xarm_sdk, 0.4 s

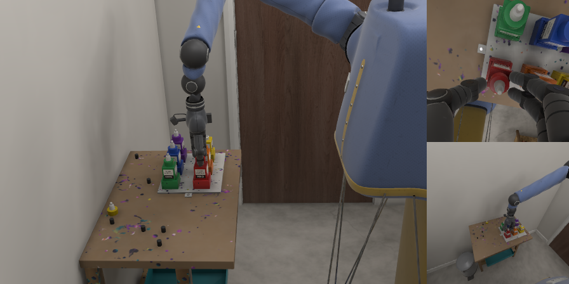R 615 -144 126, 0 0 -100, 14 -99 0, 36, tips 0 -30 177, 15 28 178, -15 29 178. Base. Camera 412 1325 946, 9 -88 -46, -100 -7 -6
arm.set_servo_cartesian([615.4, -144.5, 126.3, 179.9, 0.2, 8.2])
arm.set_gripper_position(200)
arm.move_thumb(0.0, -29.8, 176.6)
arm.move_index(15.2, 28.2, 178.1)
arm.move_middle(-15.2, 28.6, 178.5)
base.move(0.0, 0.0, 0.0)

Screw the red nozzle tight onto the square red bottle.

arm.set_servo_cartesian([614.5, -145.4, 125.2, 180.0, 0.2, 30.9])
arm.set_gripper_position(199)
arm.move_thumb(0.0, -29.0, 176.5)
arm.move_index(15.2, 27.4, 178.0)
arm.move_middle(-15.2, 28.5, 178.6)
